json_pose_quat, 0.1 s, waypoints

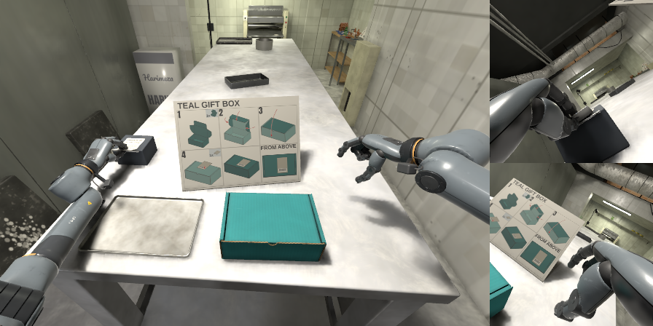R 609 -263 177, 27 28 -92, 88 31 35, 44, tips 17 5 124, 27 87 125, 6 44 75, -13 40 67. L 774 481 88, 81 -10 -57, -58 1 -82, 0, tips 17 -43 122, 24 -55 124, 6 -56 123, -13 -40 59. Base. Head 3 38. Camera 138 4 543, 79 4 -62, 5 -100 0
{"right": {"position": [0.609, -0.263, 0.177], "rotation": [0.032, 0.555, 0.808, 0.194], "gripper": 0.044, "thumb": [0.017, 0.005, 0.124], "index": [0.027, 0.087, 0.125], "middle": [0.006, 0.044, 0.075], "ring": [-0.013, 0.040, 0.067]}, "left": {"position": [0.774, 0.481, 0.088], "rotation": [0.295, -0.608, 0.647, -0.355], "gripper": 0.000, "thumb": [0.017, -0.043, 0.122], "index": [0.024, -0.055, 0.124], "middle": [0.006, -0.056, 0.123], "ring": [-0.013, -0.040, 0.059]}, "base": [0.000, 0.000, 0.000], "head": [0.045, 0.663]}

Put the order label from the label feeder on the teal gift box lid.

{"right": {"position": [0.609, -0.263, 0.178], "rotation": [0.033, 0.555, 0.808, 0.195], "gripper": 0.043, "middle": [0.006, 0.044, 0.074], "ring": [-0.013, 0.040, 0.066]}, "left": {"position": [0.763, 0.480, 0.115], "rotation": [0.293, -0.608, 0.647, -0.353], "thumb": [0.019, -0.055, 0.117], "index": [0.023, -0.044, 0.120], "middle": [0.006, -0.050, 0.120]}, "base": [0.001, 0.000, 0.000], "head": [0.052, 0.662]}
